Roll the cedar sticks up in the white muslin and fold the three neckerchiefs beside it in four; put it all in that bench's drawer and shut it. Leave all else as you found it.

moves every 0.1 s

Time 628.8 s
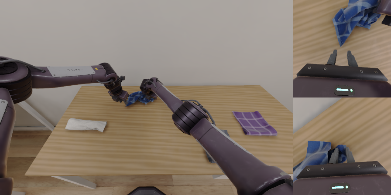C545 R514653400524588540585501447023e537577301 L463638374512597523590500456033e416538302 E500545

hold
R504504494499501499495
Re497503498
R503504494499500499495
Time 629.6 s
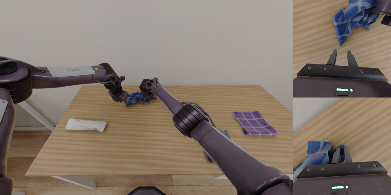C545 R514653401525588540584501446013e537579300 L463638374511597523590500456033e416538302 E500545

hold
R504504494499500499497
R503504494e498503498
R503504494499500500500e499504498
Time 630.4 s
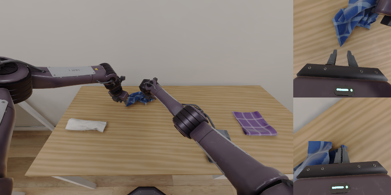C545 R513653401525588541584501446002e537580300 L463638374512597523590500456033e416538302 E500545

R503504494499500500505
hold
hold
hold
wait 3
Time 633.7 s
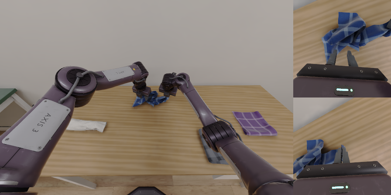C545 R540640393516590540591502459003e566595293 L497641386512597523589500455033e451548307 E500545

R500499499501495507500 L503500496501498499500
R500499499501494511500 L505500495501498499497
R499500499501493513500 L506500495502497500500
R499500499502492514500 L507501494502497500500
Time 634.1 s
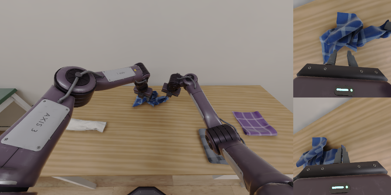C545 R540640393500591542593515467003e569597291 L499641385511596525591500458033e451548307 E500545

R499499499502491515500 L506501495502497499500
R499500498502491515500 L506501495501497499500
R499500498502491515500e503501499 L507501495501497499500
R499499498501491514500 L507501494502497499500
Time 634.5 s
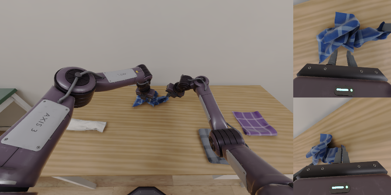C545 R540640393471585543590540482003e572599289 L503642383511595528593500463030e451549308 E500545

R499499498501491514500 L506501494502497500500
R499498498502492514500 L506501495502497500497
R500498498502492515500 L507501495501497499500
R500497498502492514500 L507501495501497499496
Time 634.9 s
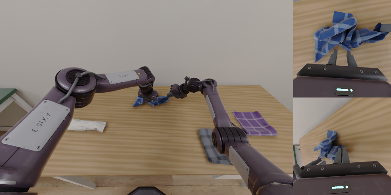C545 R540640393447575539580559495003e574597290 L506643381511595531595500468030e451549308 E500545

R499497497502493512500 L509504495502497499500
R498498497501494509500 L512507494
R499498498500497505500 L511508495
R499498498500499502500 L509506497
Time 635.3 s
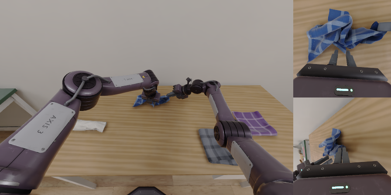C545 R540640393436568536573568501003e575592293 L511646380510594532595500469026e454552307 E500545

L504503498
hold
hold
L499499498
hold
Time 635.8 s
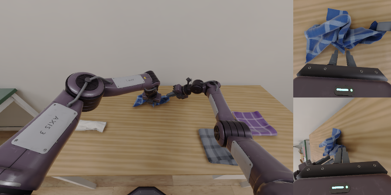C545 R540640393436568536573568501003e575592293 L512647380511594532595500469026e456553307 E500545

L499499498
R499498497
hold
hold
hold
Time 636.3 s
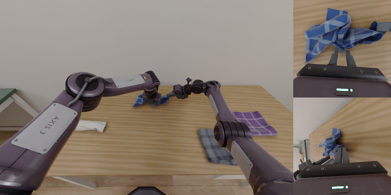C545 R540640393436568536573568501003e575592293 L512647380511594532595500469026e456553307 E500545

L499504499
L499508499
L500511499
L500512500
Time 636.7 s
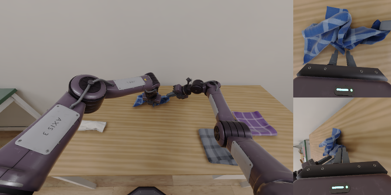C545 R540640393436568536573568501003e575592293 L512650380511594532595500469026e457555307 E500545

L500512498
L499509499
L499505499
hold
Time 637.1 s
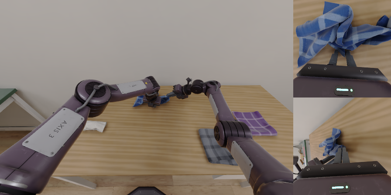C545 R540640393436568536573568501003e575592293 L513654380511594532595500469026e459558306 E500545

hold
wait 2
L498499498500499500496
hold
hold
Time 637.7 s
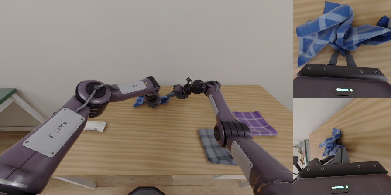C545 R540640393436568536573568501003e575592293 L513654380510594532595500470026e459558306 E500545

hold
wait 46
L499499498500500500495
hold
hold
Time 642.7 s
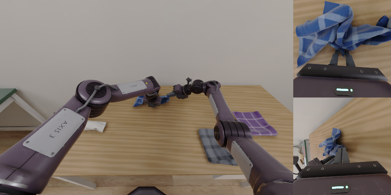C545 R540640393436568536573568501003e575592293 L513654380510594532595500470022e459559306 E500545

hold
hold
hold
L498498498501500500496
hold
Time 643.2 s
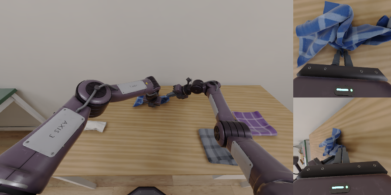C545 R540640393436568536573568501003e575592293 L513654380510594532595500470013e459558306 E500545

hold
hold
hold
hold
hold
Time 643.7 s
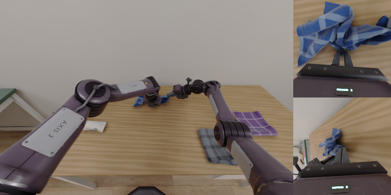C545 R540640393436568536573568501003e575592293 L513654380510594533595500470013e459558306 E500545

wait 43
L499499498500500500496
hold
hold
hold
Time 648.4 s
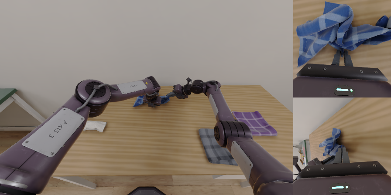C545 R540640393436568536573568501003e575592293 L513654380510594533595500470010e459558306 E500545

hold
hold
L498499498500500500497
hold
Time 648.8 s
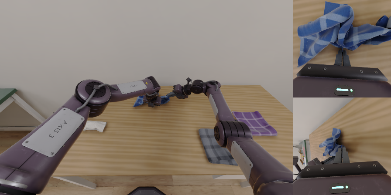C545 R540640393436568536573568501003e575592293 L513654380510594533595500470003e459558306 E500545

hold
hold
L499499498500500500497
hold
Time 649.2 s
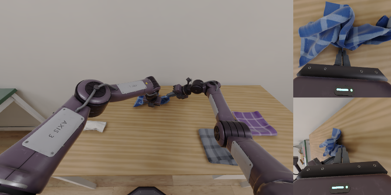C545 R540640393436568536573568501003e575592293 L513654380510594532595500470003e459558306 E500545

hold
L499499498500500499505
hold
L498499499500500500500
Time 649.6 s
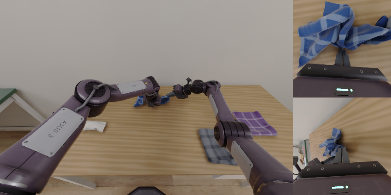C545 R540640393436568536573568501003e575592293 L513654380511594532595500470003e459558306 E500545

hold
hold
hold
hold
hold
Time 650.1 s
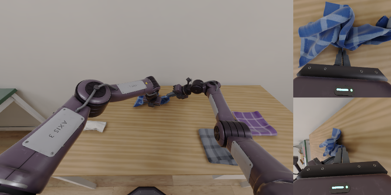C545 R540640393436568536573568501003e575592293 L513654380510594532595500470003e459558306 E500545

Re505493503
Re510489503
Re510488503 L499499498
Re509488503
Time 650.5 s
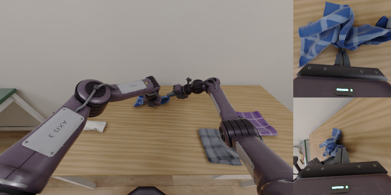C545 R539640393436568536573568501003e579589293 L513654380510594532595500470003e459558306 E500545

Re508488503
Re507488503
Re507488503
Re506488503
